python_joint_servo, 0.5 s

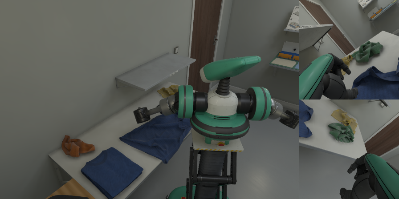R joints 17 59 -32 113 51 -49 9, 461 -217 150, 7 3 -100, 87 49 8, 25, tips 15 19 124, 15 75 126, 6 44 74, -10 41 66, -21 39 60. L joints 14 61 -43 96 25 0 32, 513 254 99, 46 -23 -86, -77 38 -51, 22, tips 15 -21 124, 15 -73 125, 6 -44 74, -10 -40 66, -21 -39 60. Torso joints 378. Base. Camera -1039 305 1170, 84 8 -53, 8 -100 -2
right.servo_j([0.299, 1.028, -0.567, 1.980, 0.887, -0.859, 0.159])
right.gripper.move(0.025)
right.move_thumb(0.015, 0.019, 0.124)
right.move_index(0.015, 0.075, 0.126)
right.move_middle(0.006, 0.044, 0.074)
right.move_ring(-0.010, 0.041, 0.066)
right.move_little(-0.021, 0.039, 0.060)
left.servo_j([0.248, 1.060, -0.758, 1.669, 0.428, -0.007, 0.561])
left.gripper.move(0.022)
left.move_thumb(0.015, -0.021, 0.124)
left.move_index(0.015, -0.073, 0.125)
left.move_middle(0.006, -0.044, 0.074)
left.move_ring(-0.010, -0.040, 0.066)
left.move_little(-0.021, -0.039, 0.060)
torso.move(0.378)
base.move(0.000, 0.000, 0.000)

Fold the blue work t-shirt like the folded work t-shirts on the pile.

right.servo_j([0.299, 1.028, -0.567, 1.981, 0.886, -0.860, 0.159])
right.move_thumb(0.015, 0.018, 0.124)
right.move_ring(-0.010, 0.041, 0.065)
right.move_little(-0.021, 0.039, 0.059)
left.servo_j([0.316, 1.132, -0.854, 1.608, 0.455, 0.107, 0.602])
left.move_thumb(0.015, -0.020, 0.124)
